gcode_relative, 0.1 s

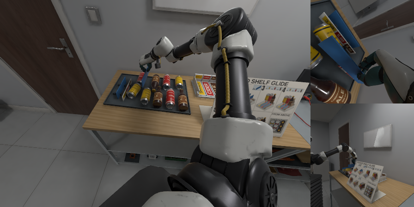R 628 -447 145, 29 -31 -91, 73 68 0, 0, tips 15 40 124, 24 54 125, 6 54 125, -10 43 56, -22 42 51. Base. Head -40 43. Camera 100 -58 516, 50 -47 -73, -64 -77 6

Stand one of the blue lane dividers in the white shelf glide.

G91 G1 X-0.2 Y-0.7 Z-0.2
M100 (base) -11.0 -16.2 -0.1
